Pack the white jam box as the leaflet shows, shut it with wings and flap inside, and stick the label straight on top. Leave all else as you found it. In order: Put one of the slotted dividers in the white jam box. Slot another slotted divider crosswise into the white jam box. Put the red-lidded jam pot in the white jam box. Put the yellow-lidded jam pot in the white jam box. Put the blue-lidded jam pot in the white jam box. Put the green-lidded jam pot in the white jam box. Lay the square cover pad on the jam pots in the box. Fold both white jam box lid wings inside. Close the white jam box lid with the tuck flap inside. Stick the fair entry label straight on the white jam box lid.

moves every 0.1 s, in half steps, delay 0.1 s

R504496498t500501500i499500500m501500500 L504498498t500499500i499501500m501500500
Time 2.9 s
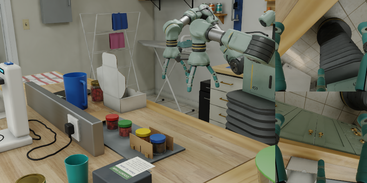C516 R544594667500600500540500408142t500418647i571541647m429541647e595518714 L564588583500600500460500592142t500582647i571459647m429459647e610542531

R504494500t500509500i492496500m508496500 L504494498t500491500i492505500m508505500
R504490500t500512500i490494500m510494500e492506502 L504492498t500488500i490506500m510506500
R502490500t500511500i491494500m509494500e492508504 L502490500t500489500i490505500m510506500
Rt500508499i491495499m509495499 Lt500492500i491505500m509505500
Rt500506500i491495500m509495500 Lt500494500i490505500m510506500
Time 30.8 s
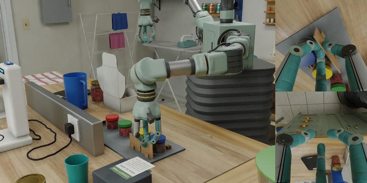C516 R511556727500600500506500400028t500478646i519511646m481511646e574482755 L505610487500600500420500440001t500510647i506496646m494496646e574546503

L502432502
L502410506500498502500
L504412512500496500500
L508424532502490500500
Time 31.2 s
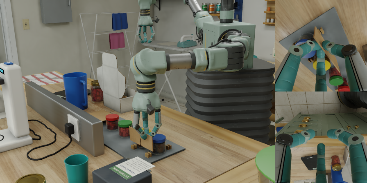C516 R511556727500600500506500400028t500478646i519511646m481511646e574482755 L505601487500600500420500440001t500510647i506496646m494496646e575542503

L509438554500484500500
L511458584500474500500
L513470606500468500500m510508493
L516480622500462498500m511507493
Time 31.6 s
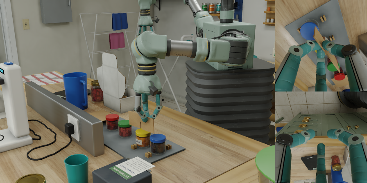C516 R511556727500600500506500400028t500478646i519511646m481511646e574482755 L507590495499600500426499432001t500510647i506496646m494496646e577538502

L518484630502460498500
L518488632502458500500
L516488632502458500500
L518488632502458500500
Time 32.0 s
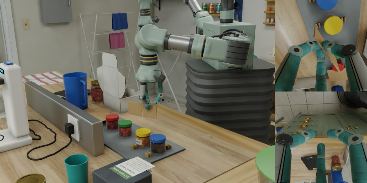C516 R511556727500600500506500400028t500478646i519511646m481511646e574482755 L509587518499600500445499417001t500510647i506496646m494496646e577539502

L518486634502458500500e458496517
L518488632502458500500e448496523
L516486632502458498500e438496529
L518486632502458498500e430500535
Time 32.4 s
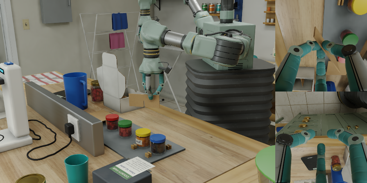C516 R511556727500600500506500400028t500478646i519511646m481511646e574483755 L512585541499600499468499405001t500510647i506496646m494496646e571539504

L518486632502458500500e423500543
L518488630500458500500
L516488630502458500500
L514488630502458500500
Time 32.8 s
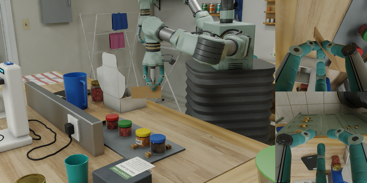C516 R511556727500600500506500400028t500478646i519511646m481511646e574482755 L515583565499600499494499400001t500510647i506496646m494496646e558538512

L508488628502458500500
L492490622502458500500
L472490616502458500500
L451492609500458500500
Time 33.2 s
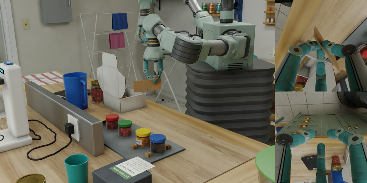C516 R511556727500600500506500400028t500478646i519511646m481511646e574482755 L516582589500600500520500402001t500510647i506496646m494496646e541539526

L435494603500458500500
L425498599500460500500
L423500593502464500500
L429504587502472502500
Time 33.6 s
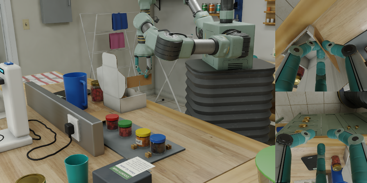C516 R511556727500600500506500400028t500478646i519511646m481511646e575482755 L505581608500600499545499411001t500510647i506496646m494496646e528539545

L435508579502478502500
L441512571
L449514561500494502500
L467510540
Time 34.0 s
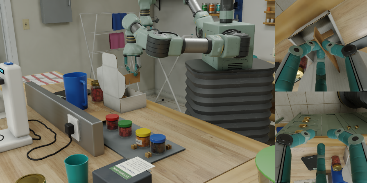C516 R511556727500600500506500400028t500478646i519511646m481511646e575482755 L492582624501600500558500419001t500510647i506496646m494496646e520540562

hold
hold
L502498496502500502500
hold
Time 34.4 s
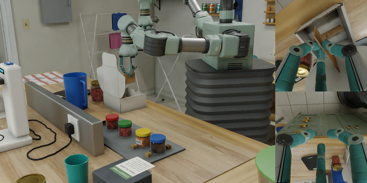C516 R511556728500600500506500400028t500478646i519511646m481511646e575482755 L488584629500600500559499419001t500510647i506496646m494496646e519540568

L502502498
L500520498498500500500
L500542496494500500500
L498560496492500500500
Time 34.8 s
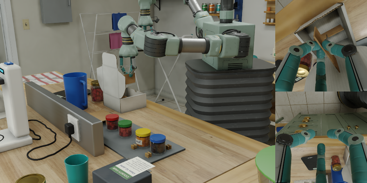C516 R511556727500600500506500400028t500478646i519511646m481511646e575482755 L488585629500600500559500419001t500510647i506496646m494496646e519541568

L500560494492500500500
L500542496
hold
hold
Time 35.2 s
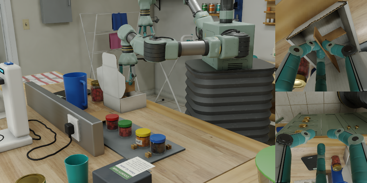C516 R511556727500600500506500400028t500478646i519511646m481511646e575482755 L487596629500600495559496419001t500510647i506496646m494496646e518546569

hold
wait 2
L504498496
L504496494
hold
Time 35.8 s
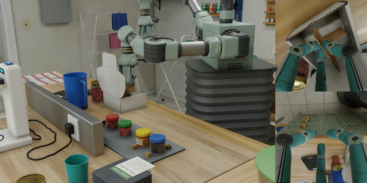C516 R511556727500600500506500400028t500478646i519511646m481511646e575482755 L487596628500600495559496419001t500510647i506496646m494496646e518547569

hold
hold
L502502500500498500500
L500504500
L500508502498498500500
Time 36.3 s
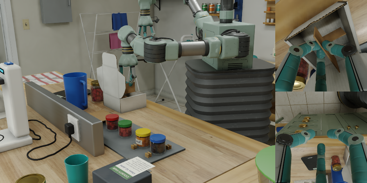C516 R511556727500600500506500400028t500478646i519511646m481511646e575482755 L487596628500600495559496419001t500510647i506496646m494496646e518547569

L500510500498498500500
L502514500
L502516498
L504520498
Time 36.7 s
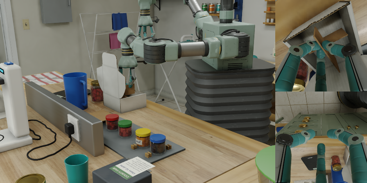C516 R511556727500600500506500400028t500478646i519511646m481511646e575482755 L487599629500600494560495420001t500510647i506496646m494496646e518548570

L504526498
L502530498
L502534498
L502536498
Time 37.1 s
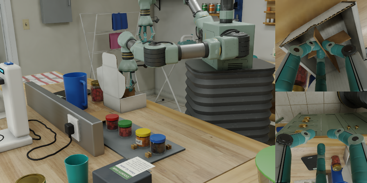C516 R511556727500600500506500400028t500478646i519511646m481511646e575482755 L487604629500600494560495420001t500510647i506496646m494496646e518551570

L502534498
L502528498
L504520498
L504512498
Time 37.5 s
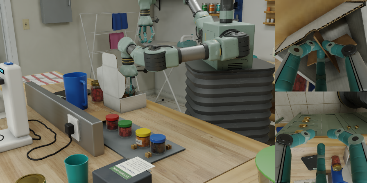C516 R511556727500600500506500400028t500478646i519511646m481511646e575482755 L487610629500600494560495420001t500510647i506496646m494496646e519556570

Lt500493497i492505495m508506495
L502500498t500498499i497502499m503502499
Lt500501500i501500500m499500500
Lt500502500i502499500m498499500
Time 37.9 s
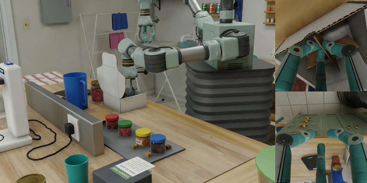C516 R511556727500600500506500400028t500478646i519511646m481511646e575482755 L487612629500600494560495420002t500511647i507495647m494496647e519557570

Lt500503499i503498499m497498499
Lt500504500i504498500m496498500
Lt500504500i505497500m493497500
Lt500502500m495498500
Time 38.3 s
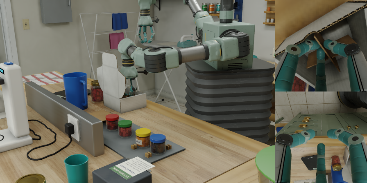C516 R511556727500600500506500400028t500478646i519511646m481511646e575482755 L487612629500600494560495420009t500515647i510494646m491494646e519557570

Li504498500
Li503499501
Li503499501
hold
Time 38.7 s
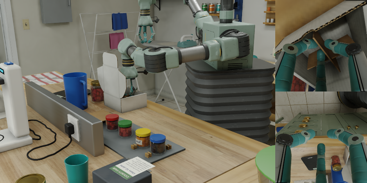C516 R511556727500600500506500400028t500478646i519511646m481511646e575482755 L487612629500600494560495420016t500516647i514492646m487492646e519557570

Li501500500
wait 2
L508460492500506500500
L512424484500512500500t500504500i504498500m495497500
L522408466500528500500t500513500i511494500m488493500
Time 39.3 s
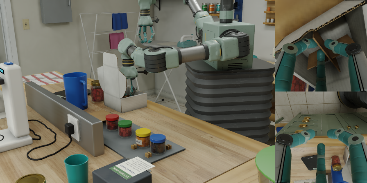C516 R511556727500600500506500400028t500478646i519511646m481511646e575482755 L487611628501600494559495420016t500516647i515492647m487492646e519556569

L533426448500544500500t500520500i517490500m481490500
L541452427498562498500t500521500i518489500m481489501
L543470415498574498500
L537482408498580498500
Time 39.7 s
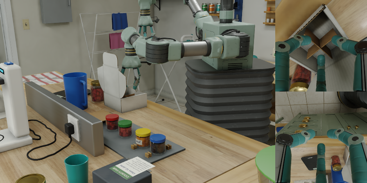C516 R511556728500600500506500400028t500478646i519511646m481511646e575482755 L492597621499600494538495408053t500536647i530483647m470483646e521545560

L529486408498582498500
L519490410498582496500
L513492414498582496500
L505494416498584496500
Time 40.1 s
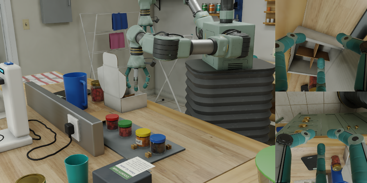C516 R511556727500600500506500400028t500478646i519511646m481511646e575482756 L497594604497600494488494401068t500542647i536479647m464479647e528540544

L501496418498584498500
L495496420498584498500
L491498422498584498500
L487498424498584498500
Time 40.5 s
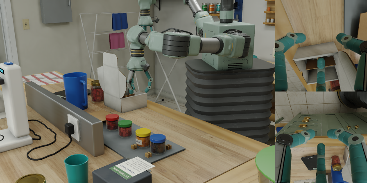C516 R511556727500600500506500400028t500478646i519511646m481511646e575482756 L497594589495600495439493421068t500542647i536479647m464479647e536536532

L483500428498584498500
L481500432498584498500
L479500436498586498500
L477500440498586498500
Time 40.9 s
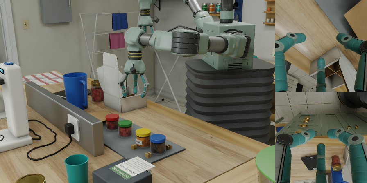C516 R511556727500600500506500400028t500478646i519511646m481511646e575482756 L494594576495600497408494462068t500542647i536479647m464479647e543534525

L475500442498584498500
L475502446498584498500
L475502448498584498500
L475502452498584498500
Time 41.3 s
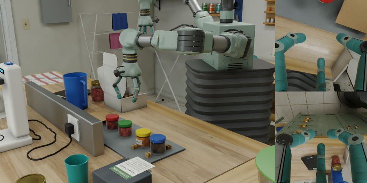C516 R511556727500600500506500400028t500478646i519511646m481511646e575482756 L489595565495600499401496514068t500542647i536479647m464479647e546532522

L475500456498584498500
L475502458498584500500
L475500462498584500500
L474500466498584498500
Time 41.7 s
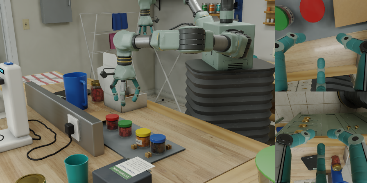C516 R511556727500600500506500400028t500478646i519511646m481511646e575482756 L484595557496600500422497562068t500542647i536479647m464479647e547531522

L474498470498586498500
L476498472498586498500
L476498474498586498500
L478498478498586498500
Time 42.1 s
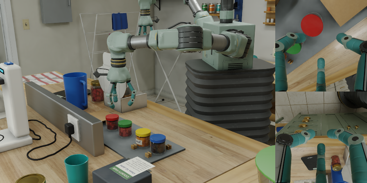C516 R511556727500600500506500400028t500478646i519511646m481511646e575482755 L479596551498600501465499594068t500542647i536479647m464479647e545530523

L478498482498586498500
L480498484498584498500
L482496488498580498500
L490496492498556500500
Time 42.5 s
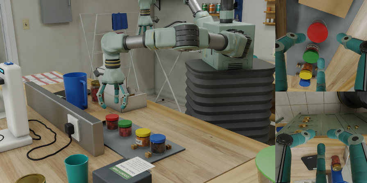C516 R511556727500600500506500400028t500478646i519511646m481511646e575482756 L474596547500600500517500598068t500542647i536479647m464479647e542529527

L496496496
hold
hold
hold
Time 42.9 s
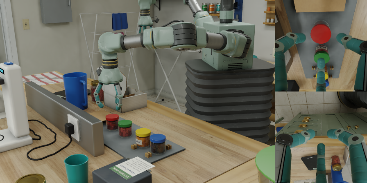C516 R511556727500600500506500400028t500478646i519511646m481511646e575482756 L472596546500600500541500591068t500542647i536479647m464479647e541529528

hold
hold
L504498502
hold
L504498502
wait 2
L500518502
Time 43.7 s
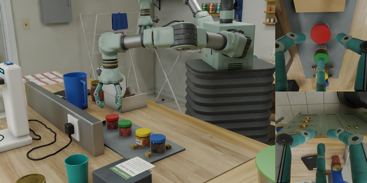C516 R511556727500600500506500400028t500478646i519511646m481511646e575482756 L472596546500600500541501591068t500542647i536479647m464479647e541529528

L496538504
L496550504502502500500
L496544502
L500540500
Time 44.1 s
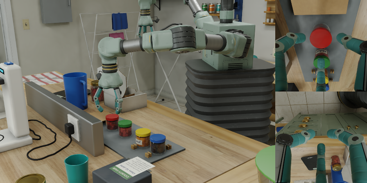C516 R511556727500600500506500400028t500478646i519511646m481511646e575482756 L472601547500600500541500591068t500542647i536479647m464479647e539532529

L502534500500500500500
L504522500
hold
hold
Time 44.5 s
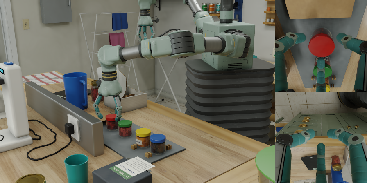C516 R511556727500600500506500400028t500478646i519511646m481511646e575482756 L471608547500600500541500591068t500542647i536479647m464479647e539536529

Lt500496500i496502500m504503500
Lt500488500i490506500m510506500
Lt500497499i496503499m505503499
Lt500498500i498501500
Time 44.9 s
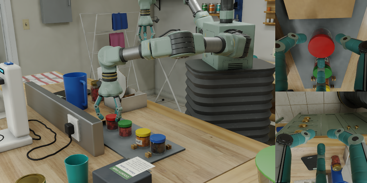C516 R511556727500600500506500400028t500478646i519511646m481511646e575482756 L471609547500600500541500591059t500538647i533481647m467481647e539536529

Lt500499500i499501500m502501499
Lt500493499i493504499m508504498
Lt500489498i488507497m513507497
Lt500489496i486508495m515509495
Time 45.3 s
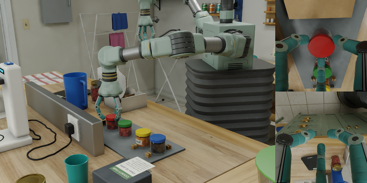C516 R511556727500600500506500400028t500478646i519511646m481511646e575482756 L471609547500600500541500591051t500534646i529483646m471483646e539536529

Lt500490497
Lt500490497
Li488507496
hold
hold
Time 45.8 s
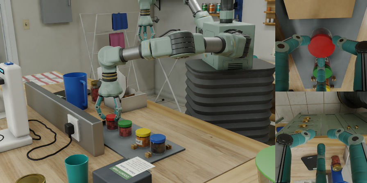C516 R511556727500600500506500400028t500478646i519511646m481511646e575482756 L471609547500600500541500591048t500532646i527484646m472484646e539536529

L504454500
L506416504
L516396516500502500500
L532410530498506500500
L549436549496510500500
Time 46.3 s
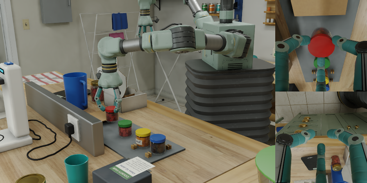C516 R511556727500600500506500400028t500478646i519511646m481511646e575482756 L472598548500600500542500591048t500532646i527484646m472484646e540530529

L565460565496514500500
L577480579496518498500
L583490587496520498500
L587494591496520498500
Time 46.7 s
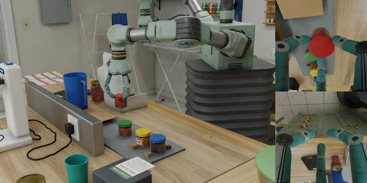C516 R511556727500600500506500400028t500478646i519511646m481511646e575482756 L482589558500600498549502587048t500532646i527484646m472484646e544523526

L589496593496520498500
L585494591496520500500
L577494591496520498500
L553496589496520498500
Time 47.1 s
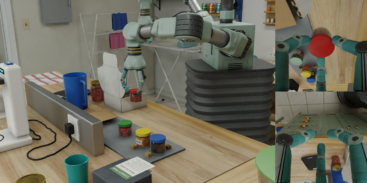C516 R511556727500600500506500400028t500478646i519511646m481511646e575482755 L498589575500600495560505580048t500532646i527484646m472484646e545520527

L523496586496520498500
L483498584496520498500
L451498583496520498500
L425498581498520500500
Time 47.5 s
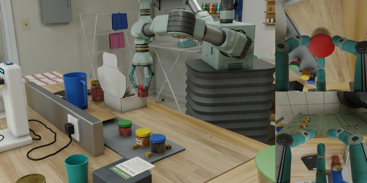C516 R511556727500600500506500400028t500478646i519511646m481511646e574482755 L503589591499600491569507572048t500532646i527484646m472484646e538518536

L415500579498518500500
L417504571498518500500
L427508563496516502500
L441516547498512502500
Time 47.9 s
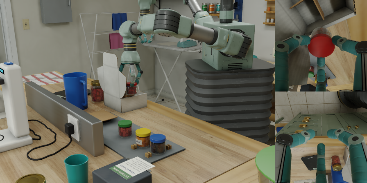C516 R511556727500600500506500400028t500478646i519511646m481511646e575482755 L488589606500599490578507563048t500532646i527484646m472484646e528518554

L456524533498508502500
L476520518
L490508506i488506496m513509495
hold
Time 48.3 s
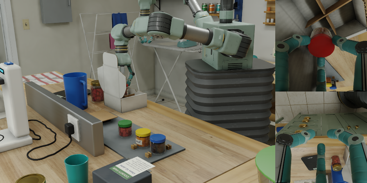C516 R511556728500600500506500400028t500478646i519511646m481511646e575482755 L479593613499599488581508558048t500532646i527484646m472484646e523521565

hold
hold
hold
hold
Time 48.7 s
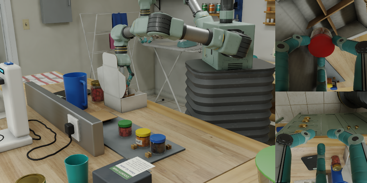C516 R511556727500600500506500400028t500478646i519511646m481511646e575482755 L479594613498599488581508558048t500532646i527484646m472484646e523522566

hold
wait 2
L502516494
L502534494
L504552494
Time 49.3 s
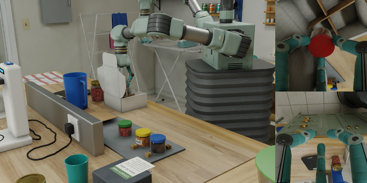C516 R511556727500600500506500400028t500478646i519511646m481511646e575482756 L478595613498599488581508558048t500532646i527484646m472484646e523522566

L502552496
L502546498
L502536498t500492498i491505497m510507497
L504520498t500497499i497502499m503502499
